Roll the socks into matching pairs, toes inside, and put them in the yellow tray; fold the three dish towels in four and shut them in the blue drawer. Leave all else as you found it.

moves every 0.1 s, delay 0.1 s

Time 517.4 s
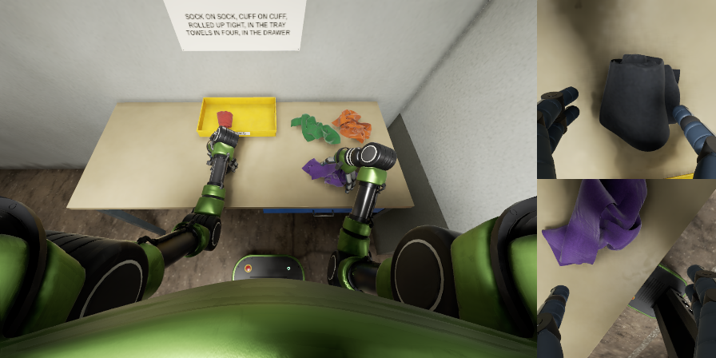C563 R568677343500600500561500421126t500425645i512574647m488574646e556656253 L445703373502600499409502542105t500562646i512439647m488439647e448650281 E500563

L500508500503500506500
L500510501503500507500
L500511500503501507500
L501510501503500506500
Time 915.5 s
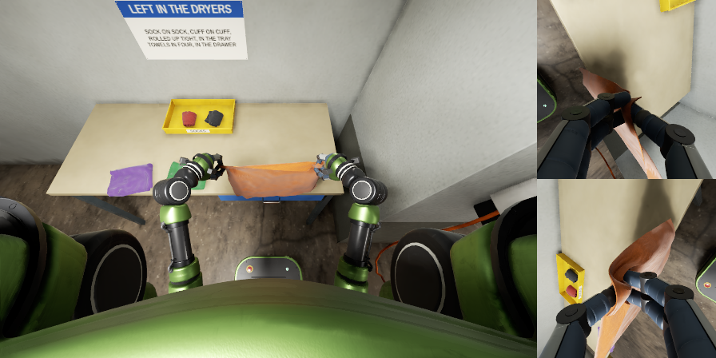C563 R549656344477584548537554424000t500494645i512505646m488505647e552651226 L457656344523584548537446576000t500504645i512496647m488496647e450650226 E500563

R500516476494500497500 L500517476494500503500
R500518483494500497500 L500518483494500502500
R500520489495500498500 L500519489495500502500
R500522495496500498500 L500522494496500502500
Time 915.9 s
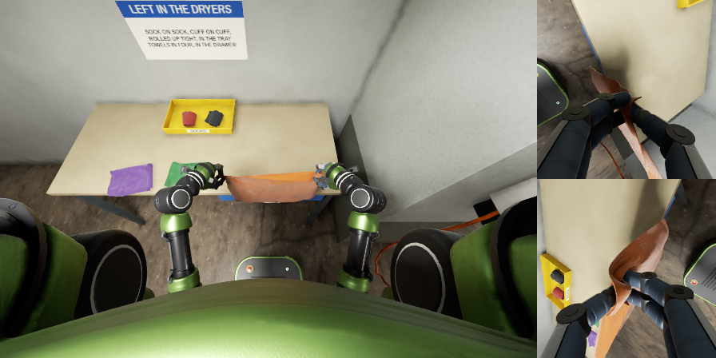C563 R547663335479588543539548421000t500494645i512505646m488505647e550650217 L455663334520588543537452580000t500504645i512496647m488496647e451650215 E500563

R500525498497500498500 L500525497496500502500
R500527499497500498500 L500527499
R500529499497500499500 L500529500497500501500
R500529499497500499500 L500529500497500501500
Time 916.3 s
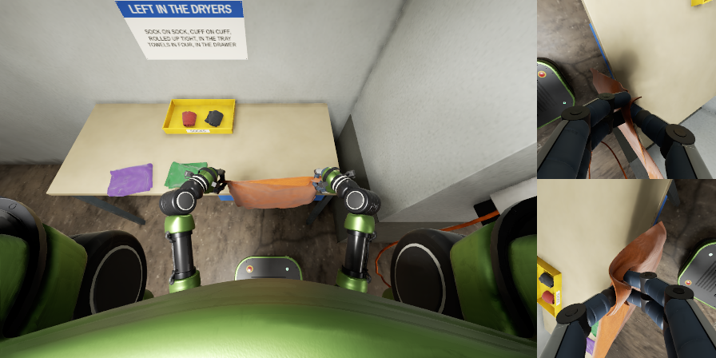C563 R549669337481590540539544419000t500494645i512505646m488505647e551648218 L457669336519590540539456581000t500504645i512496647m488496647e451648217 E500563

R500529499497500499500 L500529499
R501527500 L500527500498500501500
R501526502 L500526502
R501524505 L500524505
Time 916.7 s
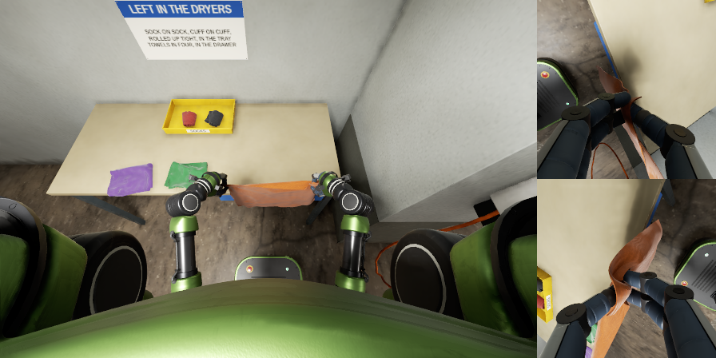C563 R549678337482591537540541418000t500494645i512505646m488505647e551648218 L457678337518591537539459582000t500504645i512496647m488496647e451648217 E500563

R500523509 L500523508
R500522512 L500522512
R500520515 L500520515
R500518516 L500518516
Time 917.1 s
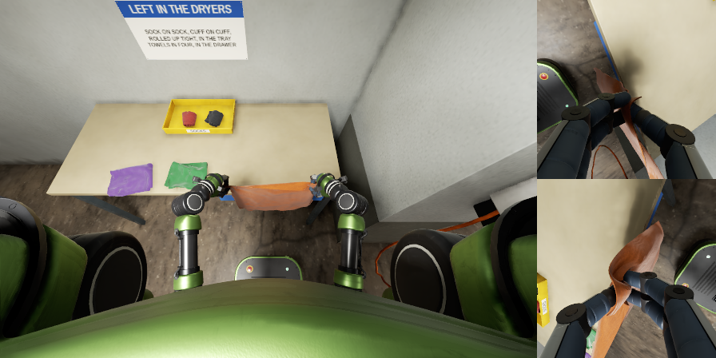C563 R549686339482591537540541418000t500494645i512505646m488505647e552649219 L457686339518591537540459582000t500504645i512496647m488496647e450648218 E500563

R500516517501500500500 L499516517501500500500
R500515517502500501500 L499514518502500499500
R500513518503500501500 L499513518503500499500
R501512519503500501500 L500512519504500498500
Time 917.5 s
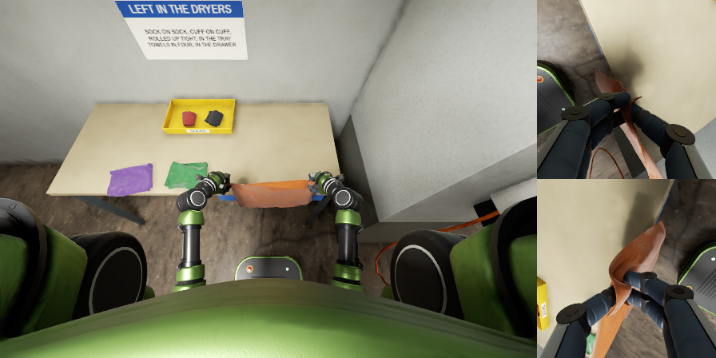C563 R549691345481591538539542418000t500494645i512505646m488505647e553650223 L457691345518591538539458582000t500504645i512496647m488496647e449650223 E500563

R501510521504500501500 L500511520
R501509522504500501500 L500509521503500498500
R500508521503500502500 L499507521503500499500
R500505519503500501500 L499505518503500499500
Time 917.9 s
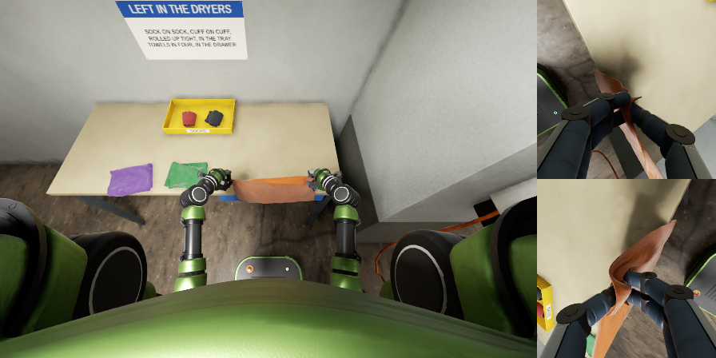C563 R549694351480589541539546420000t500494645i512505646m488505647e554651228 L457694351520589541539455580000t500504645i512496647m488496647e449651228 E500563

R500503514502500501500 L499504515503500499500
R500501509 L500502509
hold
hold
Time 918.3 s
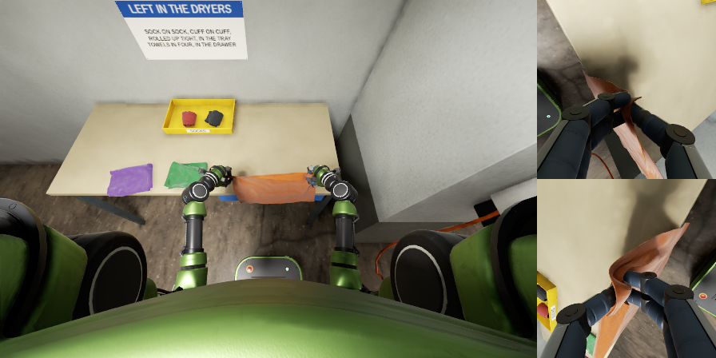C563 R549695356479588543539548421000t500494645i512505646m488505647e554652232 L457696356521588543538452579000t500504645i512496647m488496647e449652232 E500563

hold
hold
hold
hold
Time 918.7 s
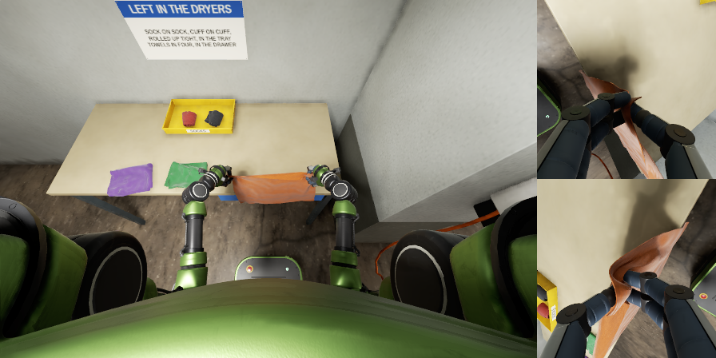C563 R549696356479588543539548421000t500494645i512505646m488505647e554652233 L457696356521588543538452579000t500504645i512496647m488496647e448652232 E500563

hold
hold
hold
hold
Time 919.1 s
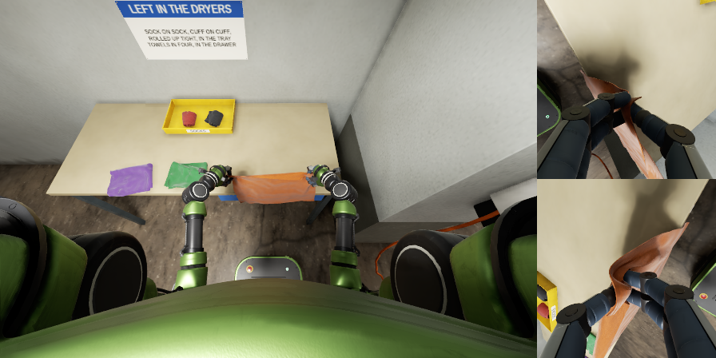C563 R549696356479588543539548421000t500494645i512505646m488505647e554652233 L457696356521588543538452579000t500504645i512496647m488496647e448652232 E500563

hold
hold
hold
hold
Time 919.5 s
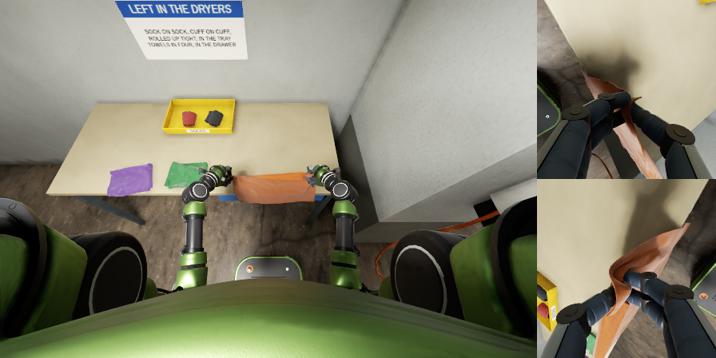C563 R549696356479588543539548421000t500494645i512505646m488505647e554652233 L457696356521588543538452579000t500504645i512496647m488496647e448652232 E500563

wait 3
R500501503501501500500 L499501503
R500503507502501501500 L499503507501499499500
R500505513502502501500 L499505514502499499500
R501507518503502501500 L500507519503498499500
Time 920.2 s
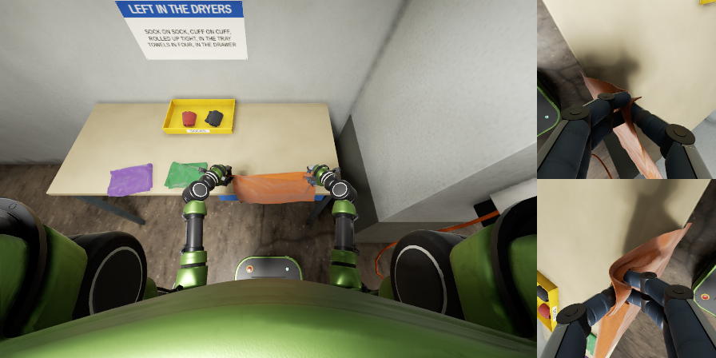C563 R549696358479587544538549421000t500494645i512505646m488505647e555652234 L457696358521588544538452579000t500504645i512496647m488496647e448652233 E500563

R501509522504502502500 L500508524504498499500
R501510524504502502500 L500509526504498498500
R500510526505502502500 L500510527505498498500
R500510526505503502500 L500510527505498498500
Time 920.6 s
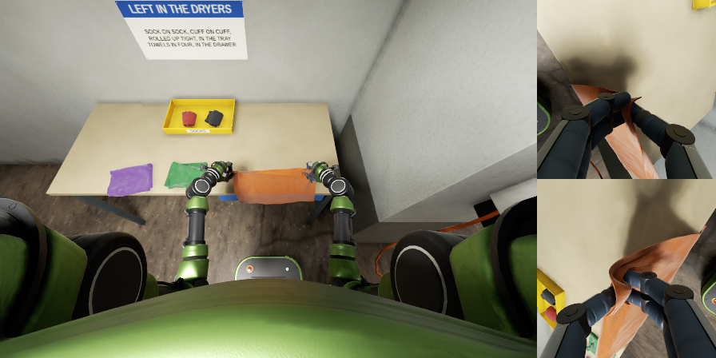C563 R549699365478585547535552422000t500494645i512505646m488505647e555653238 L457699365521586547535448578000t500504645i512496647m488496647e448653238 E500563

R500509527505502502500 L499509528505498498500
R500509527504502502500 L499509528504498498500
R500508528504501502500 L499508529504498498500
R500508527504501501500 L500509529504499498500
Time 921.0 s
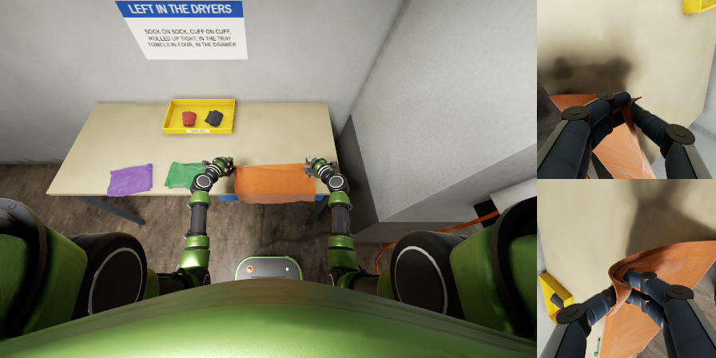C563 R549702373477583552532557424000t500494645i512505646m488505647e556654245 L457702374522583552533444576000t500504645i512496647m488496647e447654246 E500563

R501508527504501501500 L500508529504500499500
R501508527504501501500 L499508529504500499500
R501508528504500501500 L499508528504500499500
R501508528504500502500 L499508528504500498500
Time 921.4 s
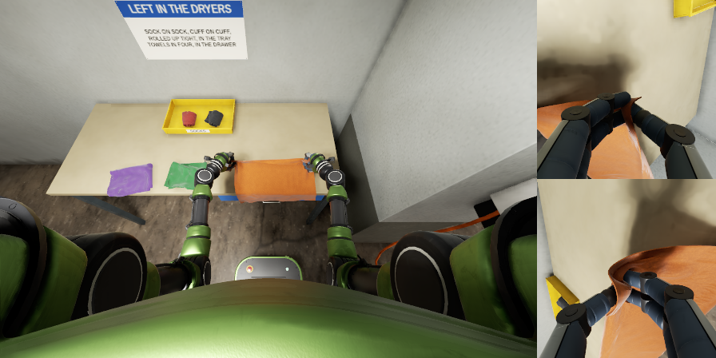C563 R549705382477580555531560426000t500495645i512505646m488505647e557654253 L457705383523580555532440574000t500504645i512496647m488496647e446653254 E500563

R500507528 L499507529504500498500
R501507528503500502500 L499507529504500498500
R500507528503500501500 L499506529
R500507528503500501500 L500506529503500499500
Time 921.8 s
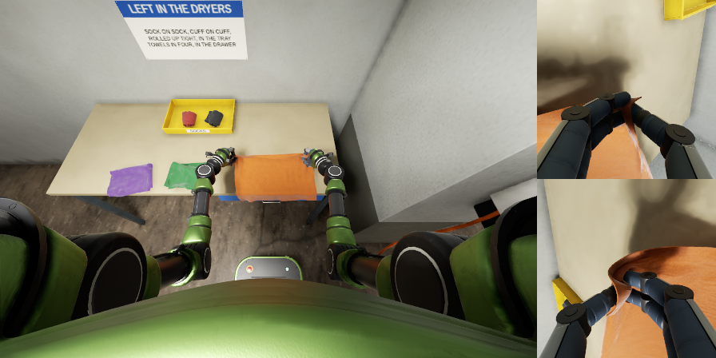C563 R549707391475578558530563428000t500495645i512505646m488505647e558653262 L457708392525577558530437571000t500504645i512496647m488496647e445653263 E500563

R500506528503500501500 L500506529
R501506528 L500506529502500499500
R501505528502501501500 L499506529502499499500
R501505528502501500500 L499506529
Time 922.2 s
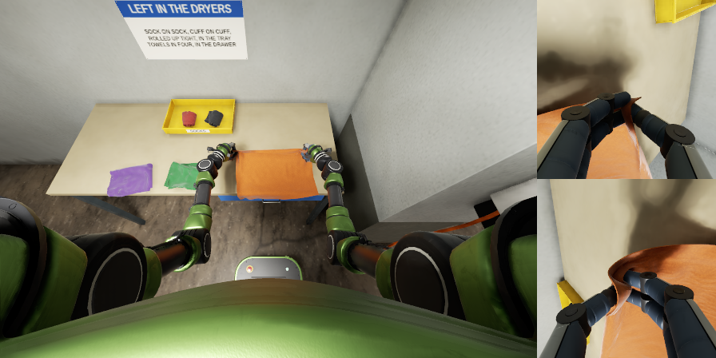C563 R549710400474576560530565430000t500495645i512505647m488505647e560651271 L457710402526576560530435570000t500504645i512496647m488496647e444650273 E500563

R500505528502500500500 L499505529502500500500
R500505528502500500500 L499505529502500500500
R500505527502500501500 L500504528502500499500
R500504525 L500504527502500499500
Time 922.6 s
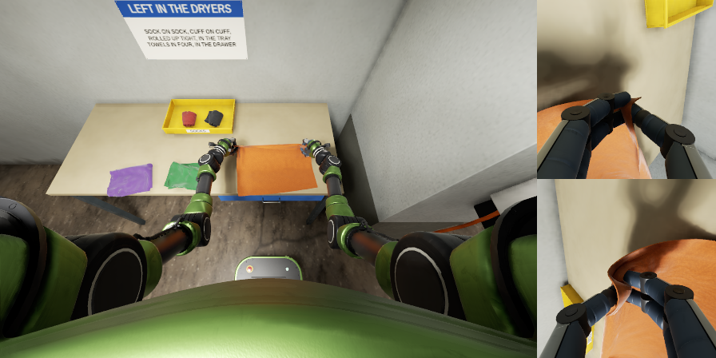C563 R549712410474574562529567432000t500495645i512505647m488505647e561646285 L457712412526574562529433568000t500504645i512496647m488496647e443645287 E500563

R500503521 L500503522
R500502516501500500500 L500502517
R500501509 L499501510
hold
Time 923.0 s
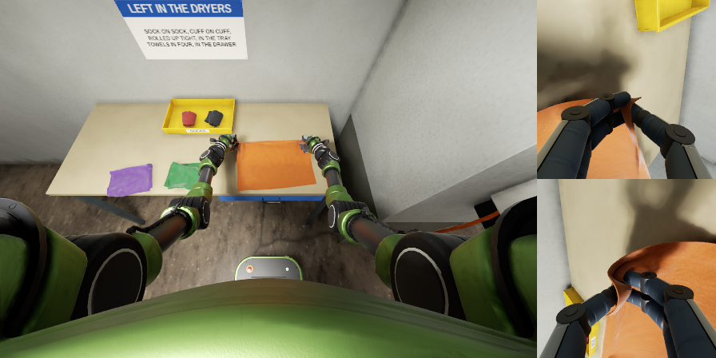C563 R549713415474574562529568432000t500495645i512505647m488505647e561643292 L457713418527574562529432568000t500504645i512496647m488496647e443641295 E500563

hold
hold
hold
hold
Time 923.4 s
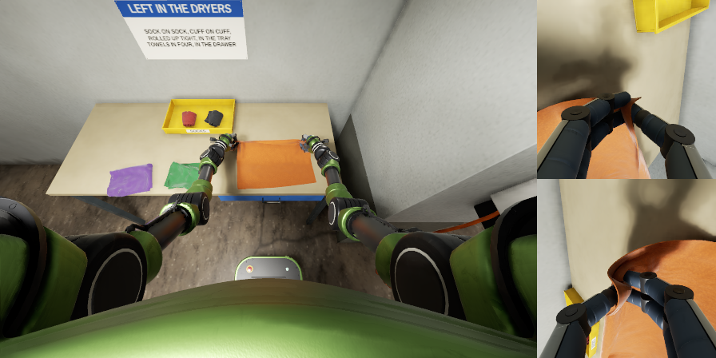C563 R549713416474573563529568433000t500495645i512505647m488505647e562642294 L457713419526573562529432568000t500504645i512496647m488496647e443639298 E500563

R501499497 L501497495
R502498494 L501495491
R502498490 L502492484500499500500
R503497486500499500500 L502490479
R503498484 L503489475501498500500
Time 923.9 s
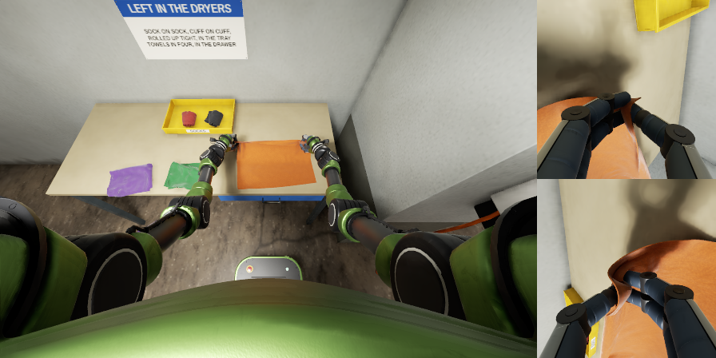C563 R549713415474573563529568432000t500495645i512505647m488505647e562642292 L457713417526574562529432568000t500504645i512496647m488496647e443642294 E500563

R503498482 L504489473
R504499482500499500500 L504491472
R504499481 L504493472500499500500
R504499482500498500500 L504495471
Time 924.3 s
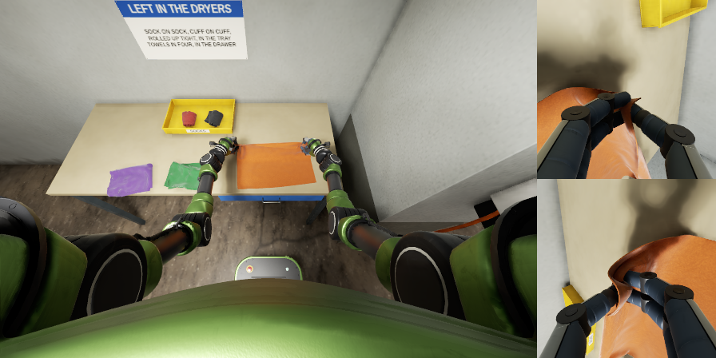C563 R550713411473574562530568433000t500495645i512505647m488505647e561645287 L458710410525573563528432568000t500504645i512496647m488496647e444647283 E500563

R503499481 L504496471500498500500
R504499481 L503498471
R503501480500499500500 L503500471
R504502481501499500500 L504502470500499499500
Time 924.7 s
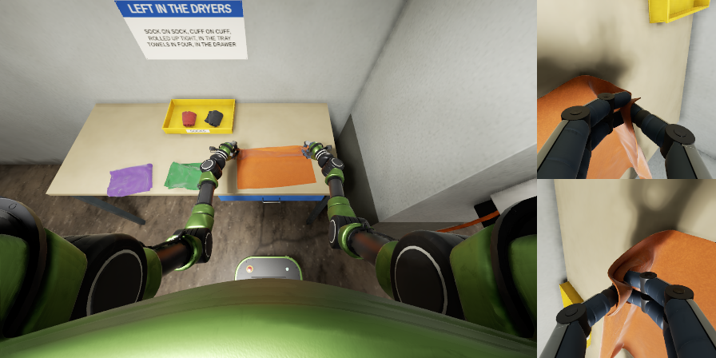C563 R551713405472574562531568433000t500495645i512505647m488505647e561648281 L459709402524574563527432569000t500504645i512496647m488496647e445651272 E500563

R504504481501498500500 L504504470
R504506482 L504505471500498500500
R503506481 L504506471
R503507482500499500500 L504507471
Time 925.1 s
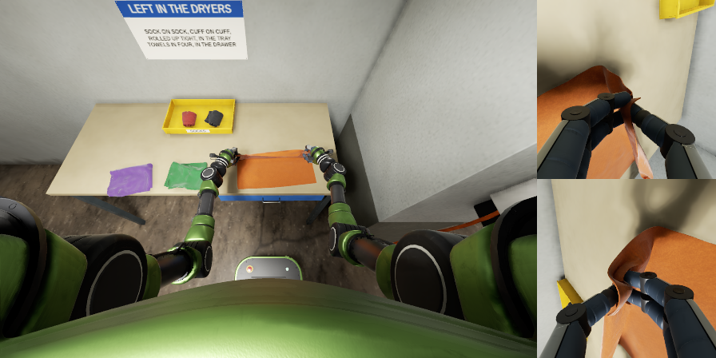C563 R552714400471573562532568434000t500495645i512505647m488505647e561649276 L461710393524573564525432569000t500504645i512496647m488496647e446652263 E500563

R503507481 L504507472500499500500
R504508482500498500500 L503507473
R504508482 L503509473500498499500
R504510483 L503511473
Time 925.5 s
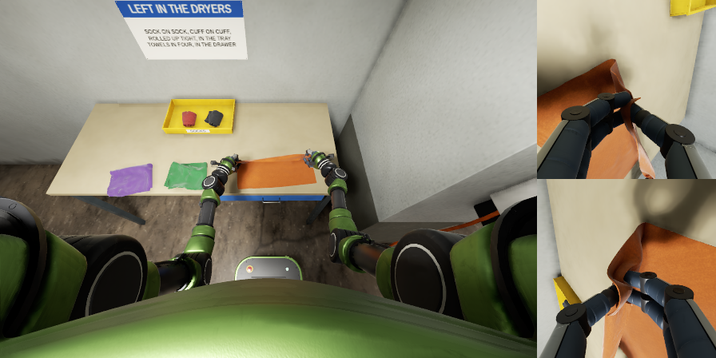C563 R553717394470573561533568434000t500495645i512505647m488505647e561651272 L462712385523574564525432569000t500504645i512496647m488496647e446653255 E500563

R503510483500499500500 L503512473
R503511483 L503514474501499500500
R503512483500499500500 L503515475
R503512484500499500500 L503516475500499500500
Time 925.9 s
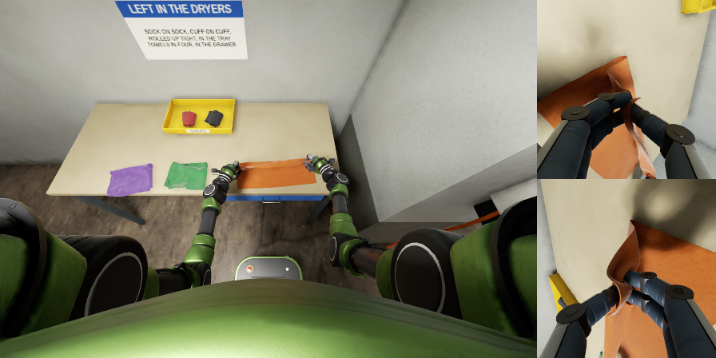C563 R554720389469573561534568435000t500495645i512505647m488505647e561652268 L463717376522573564523432570000t500504645i512496647m488496647e446654247 E500563

R503512485 L503517476500499500500
R503513486500499500500 L503518477
R503513486 L502518478500499500500
R503513487500499500500 L502519480500499500500
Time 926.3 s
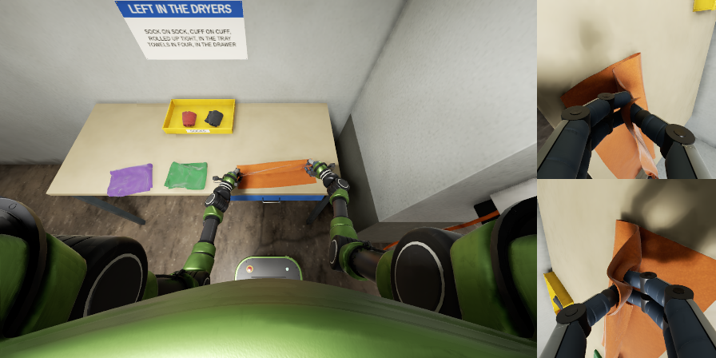C563 R555724385468573560534568435000t500495645i512505647m488505647e561652267 L464721370521573565523432570000t500504645i512496647m488496647e446654244 E500563

R503512488500499500500 L502518482
R502510491 L502516485500499500500
R502508493 L501514488
hold
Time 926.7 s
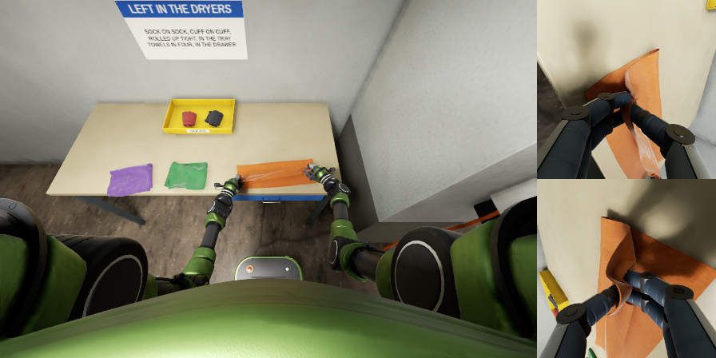C563 R556728381468573560535568436000t500495645i512505647m488505647e561652267 L465727364520573565522432570000t500504645i512496647m488496647e446653242 E500563

R501502497
hold
hold
hold
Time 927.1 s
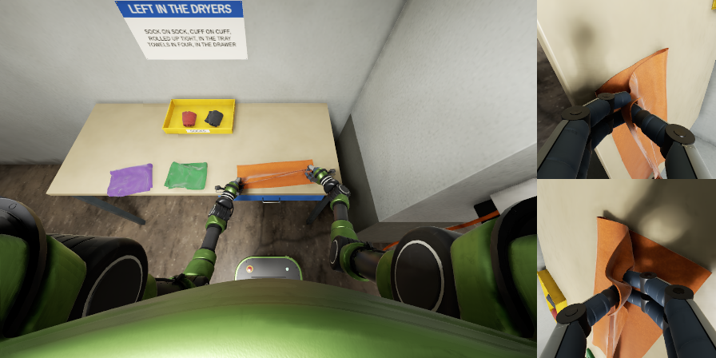C563 R556729380467573560535568436000t500495645i512505647m488505647e562652267 L465729363520573565522432570000t500504645i512496647m488496647e446653241 E500563

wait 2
R500499499
R500499497 L500500498
R501499495
R501499493 L500500497
R501500492 L500500497
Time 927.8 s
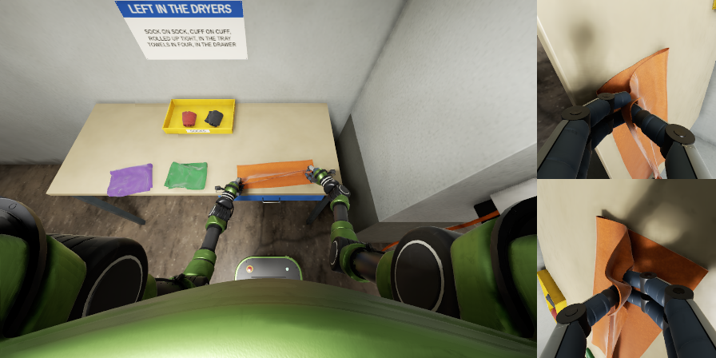C563 R556730379467573560535568436000t500495645i512505647m488505647e561652265 L465729362520573565522432570000t500504645i512496647m488496647e446653241 E500563

R501500492 L500500496
R501500492
R501500492 L499500497
R501500492 L499500497
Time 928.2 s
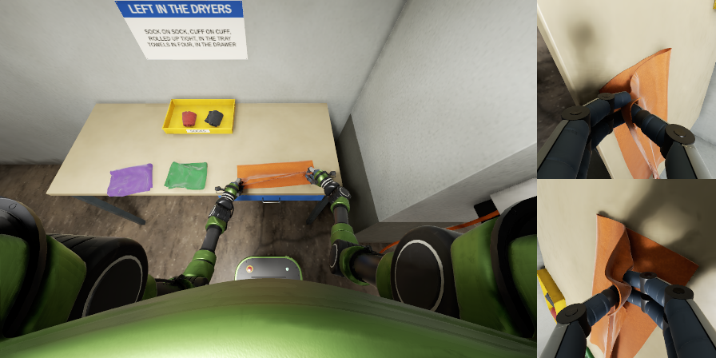C563 R556730377467573560535568436000t500495645i512505647m488505647e561652264 L465730362520573565522432570000t500504645i512496647m488496647e446653241 E500563

hold
R501499496
hold
hold
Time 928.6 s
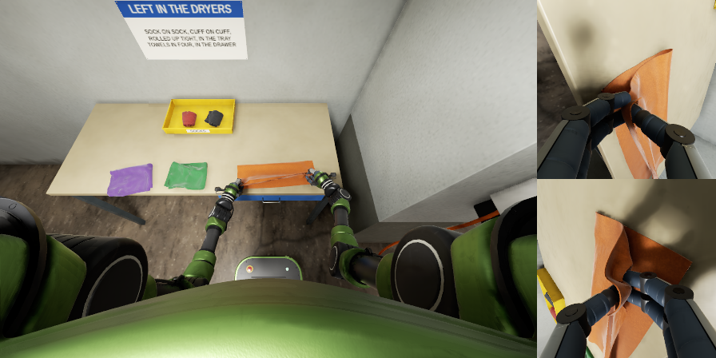C563 R556730376467573560535568436000t500495645i512505647m488505647e561653262 L465730361520573565522432570000t500504645i512496647m488496647e446653241 E500563

R500499499
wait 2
Rt500519489i500486492m500484492 Lt500481489i500515492m500516491
Rt500502496i500501497m500500497 Lt500498496i500499497m500500497
Rt500483500i500516500m500515500 L500499499t500514500i500485500m500481500
Rt500476501i500521501m500521501 Lt500526501i500478500m500475500
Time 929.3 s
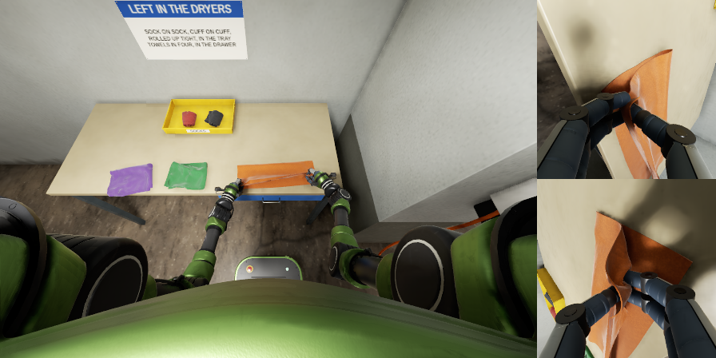C563 R556730375468573560535568436000t500494644i512506645m488506646e561653262 L465730361520573565522432570000t500504644i512494646m488494647e446653241 E500563

Rt500474502i500523502m500524501 Lt500527502i500476501m500477500
Rt500486500i500514500m500515500 Lt500517501i500485501m500487500
Rt500495500i500506500m500507500 Lt500506500i500493500m500496500
hold
